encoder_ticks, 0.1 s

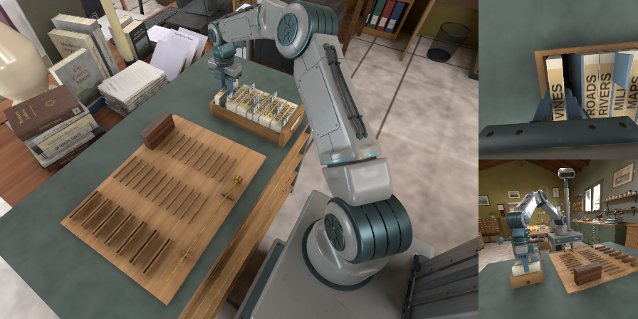R joints 46 57 23 65 -23 62 -110, 602 -369 77, 0 0 -100, -100 4 0, 20. Torso joints 566. Base. Camera 156 260 697, 32 -50 -81, -86 -52 -2
2572,2696,2315,2791,1791,2752,801,20,566,0,0,2048

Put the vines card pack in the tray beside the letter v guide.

2588,2681,2316,2832,1792,2728,799,0,566,0,0,2048
